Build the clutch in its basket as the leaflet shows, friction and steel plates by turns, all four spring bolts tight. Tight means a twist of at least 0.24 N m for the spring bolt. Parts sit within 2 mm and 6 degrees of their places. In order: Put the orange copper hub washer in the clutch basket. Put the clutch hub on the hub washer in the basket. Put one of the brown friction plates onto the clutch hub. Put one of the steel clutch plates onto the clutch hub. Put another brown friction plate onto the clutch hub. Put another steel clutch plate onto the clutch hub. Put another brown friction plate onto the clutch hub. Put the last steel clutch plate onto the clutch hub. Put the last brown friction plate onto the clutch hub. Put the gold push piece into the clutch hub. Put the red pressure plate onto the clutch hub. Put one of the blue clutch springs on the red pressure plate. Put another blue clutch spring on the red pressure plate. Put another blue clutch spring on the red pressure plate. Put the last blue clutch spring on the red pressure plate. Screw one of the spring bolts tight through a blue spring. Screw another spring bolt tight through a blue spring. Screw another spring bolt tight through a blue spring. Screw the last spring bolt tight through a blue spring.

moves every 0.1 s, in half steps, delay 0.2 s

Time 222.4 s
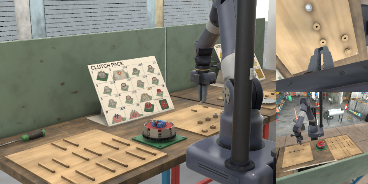C513 R568612675501600501567500426009e579498612

R459494456501462502500
R459498456498464501500
R458498456500464500500
R458498458500464500500
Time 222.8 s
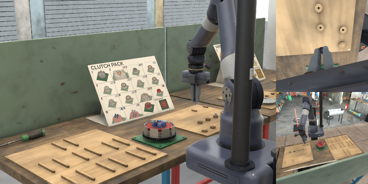C513 R558610665500600501585500448009e576495605

R459500456500462500500
R459500456498462501500
R459500456498462501500
R459500456500462500500
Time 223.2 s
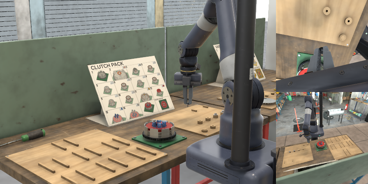C513 R549610656501600501596500474009e574494599

R459500456501464502500
R460500457499464503500
R458500458498462501500
R458500456500462500500
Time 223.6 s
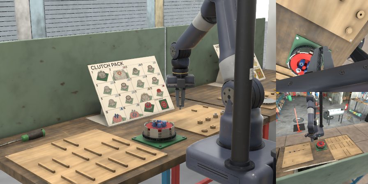C513 R540610646500600501600500501009e571493595

R459504456500462500500
R460506457498464501500
R461510459498464501500
R463514460501464502500
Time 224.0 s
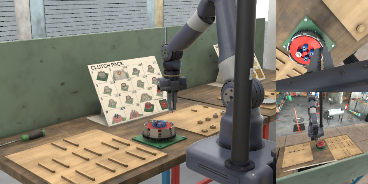C513 R530611637501600501595499530009e569492591

R474516471501472502500
R487516483498482501500
R495510493498490501500
R499504498
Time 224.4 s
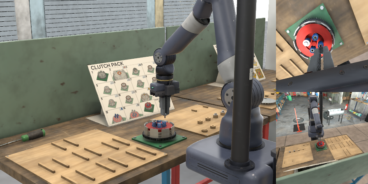C513 R523614630500600501586499551009e565493590

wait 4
R503498501
hold
hold
hold
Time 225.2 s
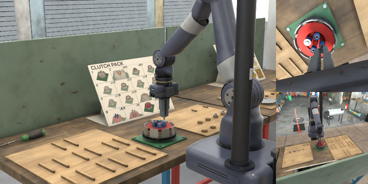C513 R523615630500600500584500554009e564493591

R501504502
R501510502
R503514501
R503514501
R502514499
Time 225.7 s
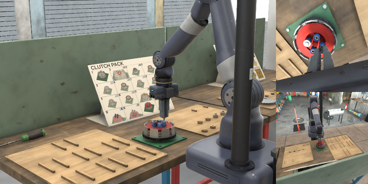C513 R523616630500600500584500554009e563494592

R502514499
R502510499
hold
hold
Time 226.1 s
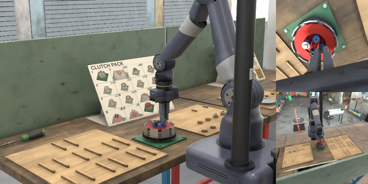C513 R523619630500600501584500554009e561494594

R502502499500546500500
R502502499500592500500
R502502499500608500500
R502502499500610500500
R502502499500612500500
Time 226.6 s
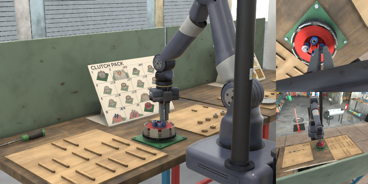C513 R523619630500600501597500524009e561494593

R502502499500612500500
R502502499500612500500
R502500499500612500500
R502500499500612500500
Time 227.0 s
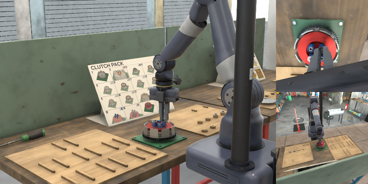C513 R523619630500600501578501437009e561494593

R502500499498610501500
R500500500498610501500
R500500500500610500500
R503500501500610500500
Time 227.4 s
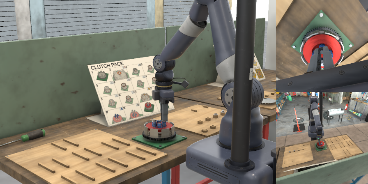C513 R523619630500600501505501400009e561495594

R503500501501610502500
R503500501500608500500
R500500500500608500500
R500498500500610500500
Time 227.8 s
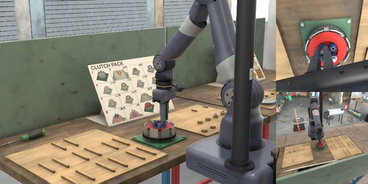C513 R523619630500600501438500422009e561494594

R503500501500610500500
R503500501501610502500
R503500501501610502500
R503500501500610500500
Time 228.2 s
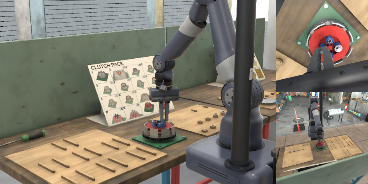C513 R523619630500600500400500491009e561495594

R503498501500610500500
R502498499500610500500
R502498499500610500500
R503498501500608500500
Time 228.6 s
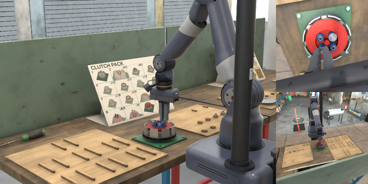C513 R523619630500600501426499567009e561495594

R503500501500610500500
R503500501500612500500
R502500499500602500500
R502498499500568500500
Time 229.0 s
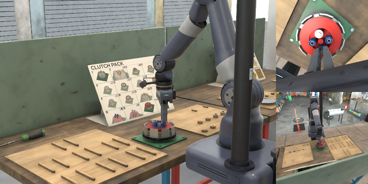C513 R523619630500600501499499600009e561495594

R502498499500530500510
R502500499500508500507
hold
hold
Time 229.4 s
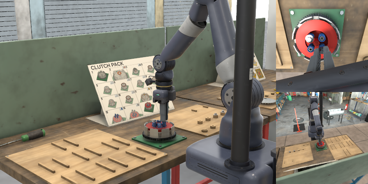C513 R523619630500600500549500587019e561495594

R503498501500492500500
R503498501500456500500
R500498500500416500500
R500500500500398500500
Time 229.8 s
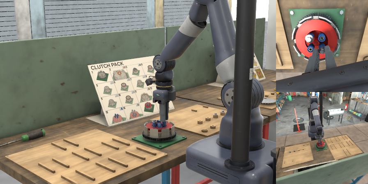C513 R523619630500600501547500588016e561495594

R502500499500392500500
R502500499500392500500
R502498499500392500500
R503498501500394500500
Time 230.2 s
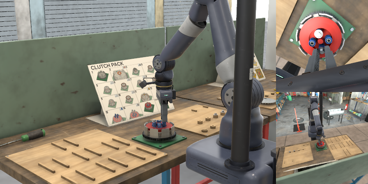C513 R523619630500600501479499598016e561495594

R503498501500394500500
R500500500500394500500
R500500500500392500500
R502500499500392500500
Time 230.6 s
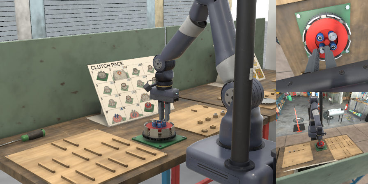C513 R523619630500600501415500553016e561494593

R502498499500392500500
R502498499500392500500
R500500500500394500500
R503500501500394500500
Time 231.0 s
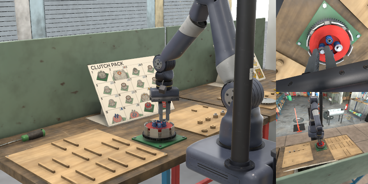C513 R523619630500600501406500465016e561494593

R503498501500394500500
R502498499500394500500
R500500500500392500500
R500500500500392500500
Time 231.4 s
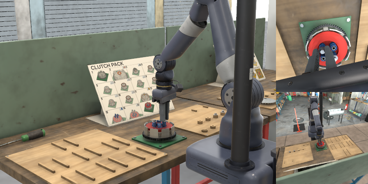C513 R523619630499600501460500408016e562494593

R502500499502392499500
R502498499502392499500
R502498499500392500500
R501498502500394500500
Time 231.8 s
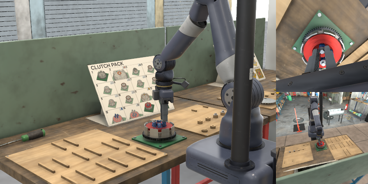C513 R523619630500600501529501404016e561494593

R501500502500394500500
R502500499500392500500
R502500499500400500500
R502498499500438500500
